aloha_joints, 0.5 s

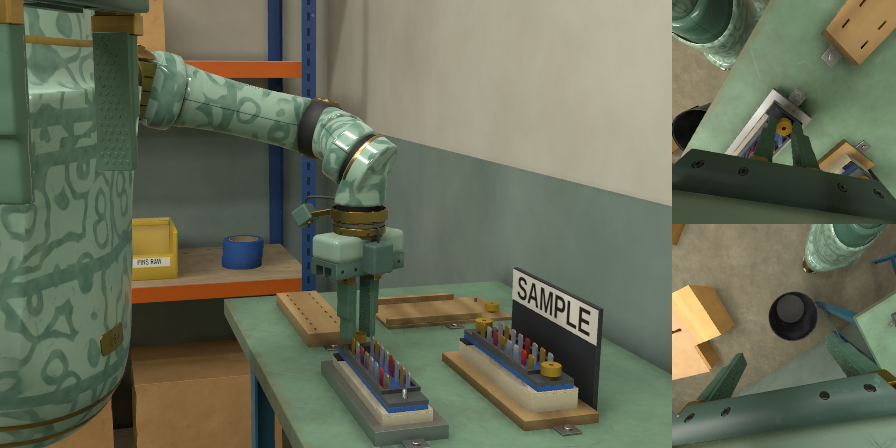R joints 19 136 -15 106 162 -94 29, 341 -482 337, 0 0 -100, 0 100 0, 110. L joints 81 38 -88 115 109 -107 70, 413 136 63, 0 0 -100, 66 75 0, 21. Torso joints 322. Base. Camera 528 -878 384, -14 97 -18, 99 14 1
[1.415, 0.659, -1.530, 2.003, 1.907, -1.871, 1.215, 0.19, 0.324, 2.372, -0.269, 1.853, 2.827, -1.645, 0.505, 1.00, 0.322, 0.000, 0.000, 0.000]

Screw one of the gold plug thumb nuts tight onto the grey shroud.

[1.341, 0.651, -1.438, 2.002, 1.921, -1.970, 0.481, 0.00, 0.326, 2.373, -0.269, 1.853, 2.829, -1.647, 0.505, 1.00, 0.322, 0.000, 0.000, 0.000]
